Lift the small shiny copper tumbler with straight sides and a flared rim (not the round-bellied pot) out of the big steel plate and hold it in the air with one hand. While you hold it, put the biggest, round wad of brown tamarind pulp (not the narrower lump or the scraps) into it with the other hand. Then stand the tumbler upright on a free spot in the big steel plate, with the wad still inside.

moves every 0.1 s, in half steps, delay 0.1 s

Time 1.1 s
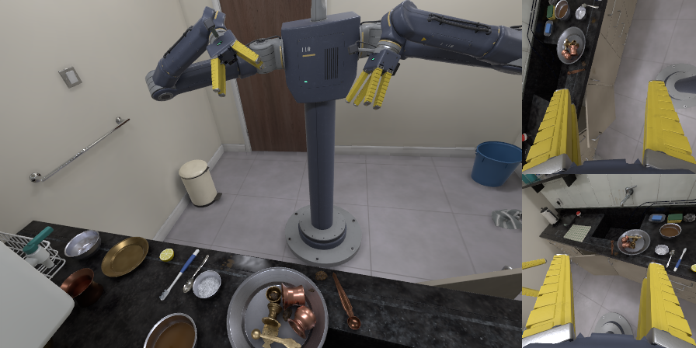C538 R475554432533552421409540489110e386568502 L561588433451581468490531594110e670569440

hold
R502506494502502500500
R502514486504506498496
R505530468506512494500
R507548450510520492496
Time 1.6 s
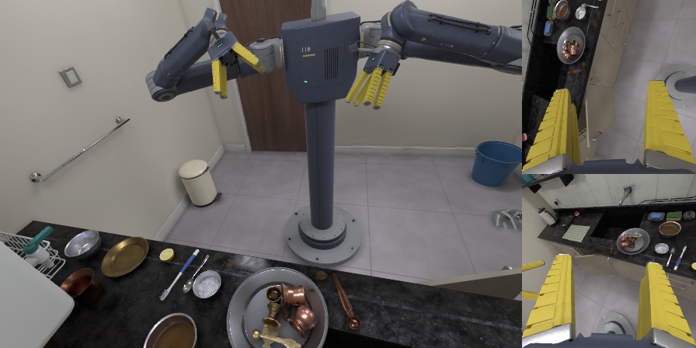C538 R475557428530554421409542494106e387569499 L561588433451581468490531594110e670569440

R512564434514526490500
R514572426516530490495
R514574422516532488500
R514576420516532488496
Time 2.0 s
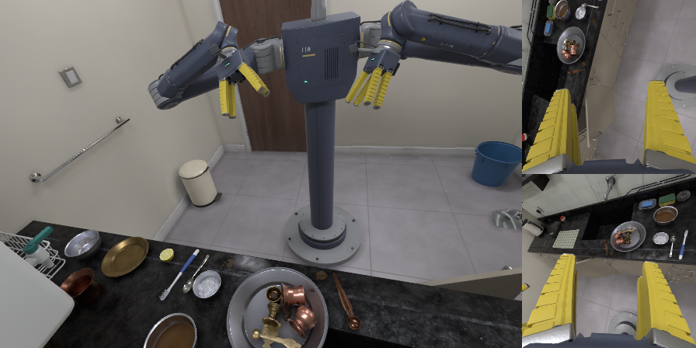C538 R478573411518562423415549520096e395575486 L561588433451581468490531594110e670569440

R514576422518532489500
R514578422518532489495
R516576422516532488500e546512443
R516576422516534488496e542490447
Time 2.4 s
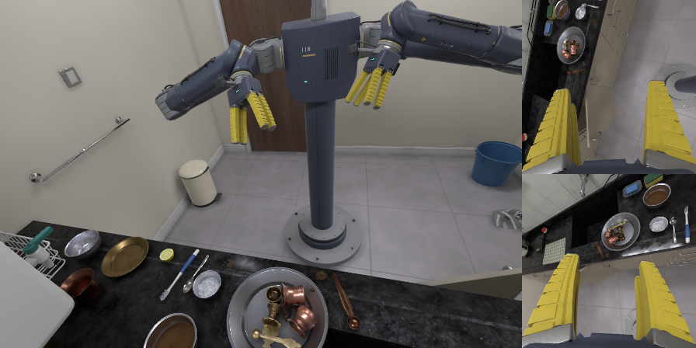C538 R481588397508569428425551541090e404580473 L561588433451581468490531594110e670569440

R514574422516534488500e539474451
R514576420516532488495e543472451
R512576422516532488500e547472449
R514574422516532488495e553474450
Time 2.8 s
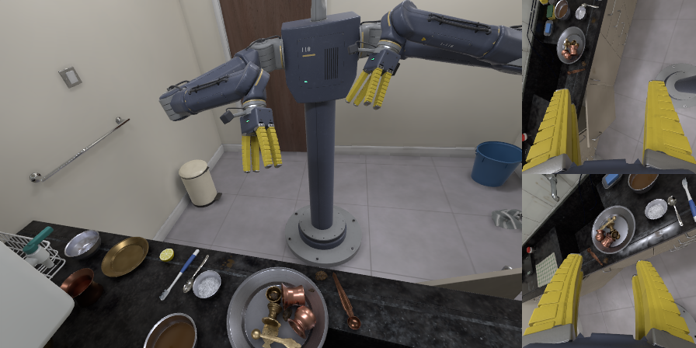C538 R485606379497579438444550566081e413575462 L561588433451581468490531594110e670569440

R514574422516530488500e560488448
R514574422518530489495e566498448
R514576422518532489500e572510448
R514574420516532488495e580522448
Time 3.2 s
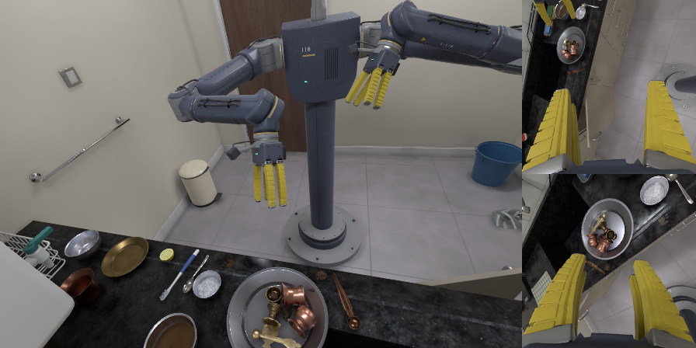C538 R487619364492586449462545581075e427574451 L561588433451581468490531594110e670569440

R516576422516532488500
R514576422516532488497
R512580428512528488500
R508586436510522490500
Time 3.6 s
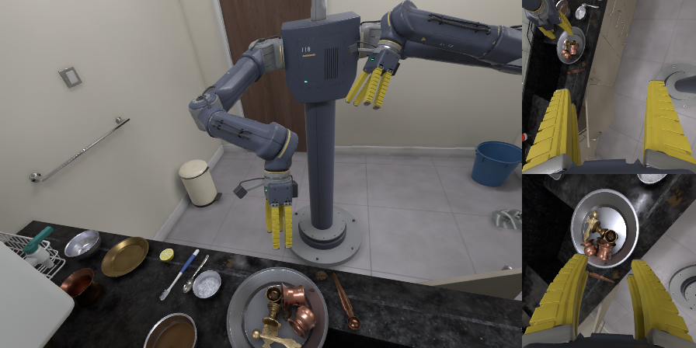C538 R490635349489592462485536592069e446581441 L561588433451581468490531594110e670569440

R500590446504514494500
R495586458500506498500
R493574472
R495548482
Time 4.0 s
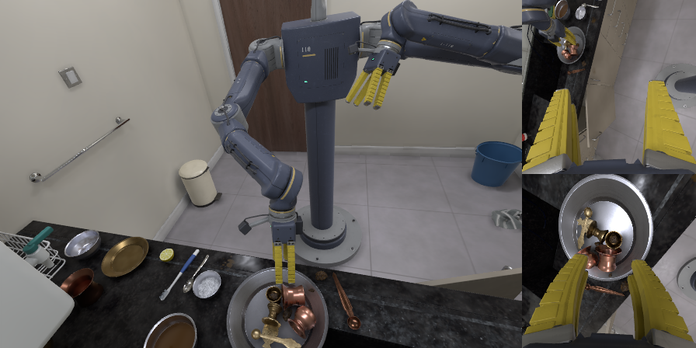C538 R490653340490593466491533594069e460590438 L561588433451581468490531594110e670569440

R498526490
hold
hold
R498500500
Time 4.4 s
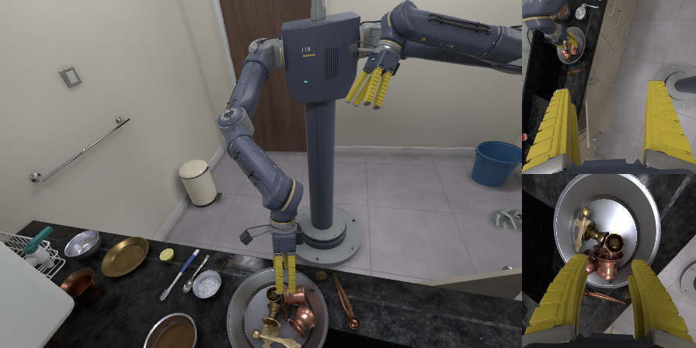C538 R489656338489593465491534594069e462592438 L561588433451581468490531594110e670569440

hold
hold
R498508496
R496518492
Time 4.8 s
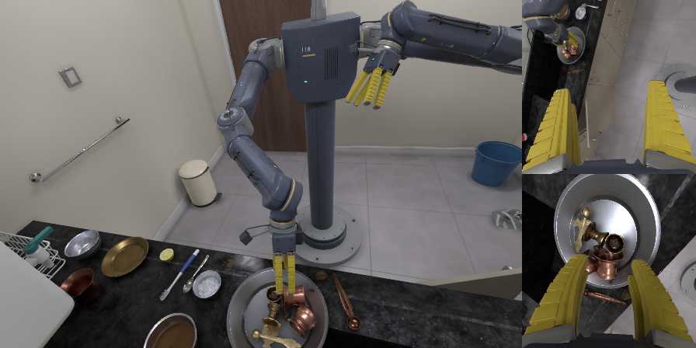C538 R489657338489593465491534594069e462593438 L561588433451581468490531594110e670569440

R496536486
R494546484500498500500
R494548484
R494540484500498502500
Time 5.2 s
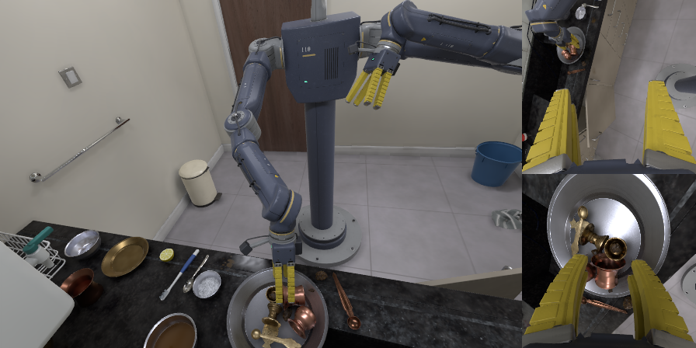C538 R488665335490593465490534594069e470596437 L561588433451581468490531594110e670569440

R496532486
R498526490
R496520492
R498516494
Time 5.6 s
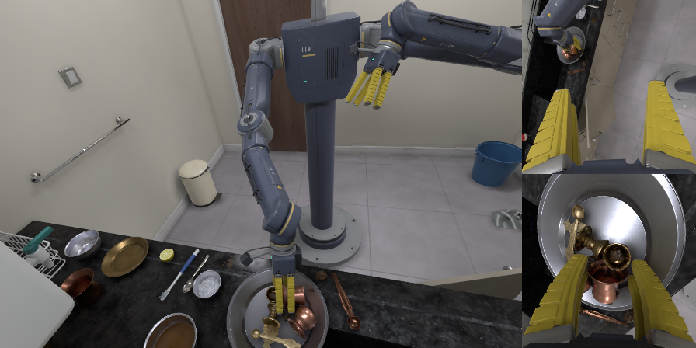C538 R487672333490593465490534594069e480598436 L561588433451581468490531594110e670569440

R500510496
R500508500500500500500
hold
R500504498498500500465
